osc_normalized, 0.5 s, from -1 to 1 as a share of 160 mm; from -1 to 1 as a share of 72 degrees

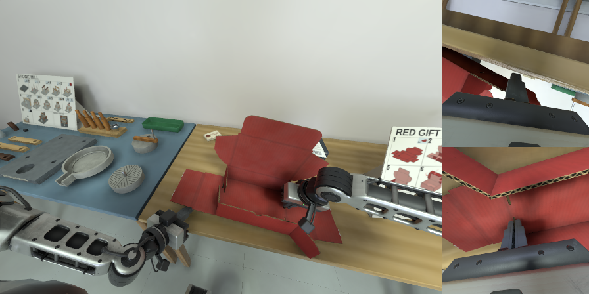R 423 -138 793, 27 16 -95, -2 99 16, 3. L 336 180 781, 88 -25 -40, 22 97 -12, 0. Base. Camera 122 20 1260, 74 18 -64, 24 -97 0

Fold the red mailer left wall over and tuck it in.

[0.008, 0.018, 0.030, -0.099, 0.043, 0.005, 1.00, 0.236, -0.015, 0.316, -0.040, 0.038, -0.082, 1.00, 0.000, 0.000, 0.000]
